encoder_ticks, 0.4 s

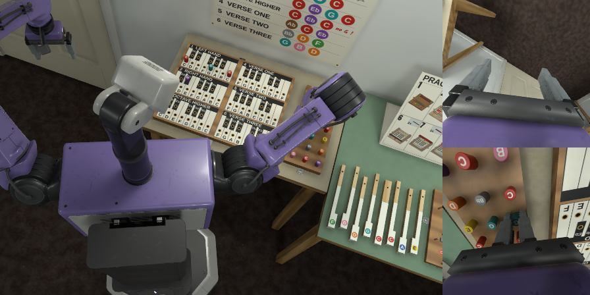R joints 156 44 -36 112 -31 -30 15, 328 -528 41, 0 0 -100, 41 91 0, 15. L joints 151 25 16 97 -12 -74 40, 521 271 254, 0 0 -100, 0 100 0, 94. Torso joints 736. Base. Camera -269 -92 1290, 40 -11 -91, -8 -99 8
3819,2549,1641,3321,1696,1706,2214,15,3770,2327,2230,3149,1911,1203,2506,94,736,0,0,2048

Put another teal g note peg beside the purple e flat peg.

3859,2527,1624,3339,1714,1682,2213,8,3771,2328,2230,3150,1910,1203,2506,94,736,0,0,2048
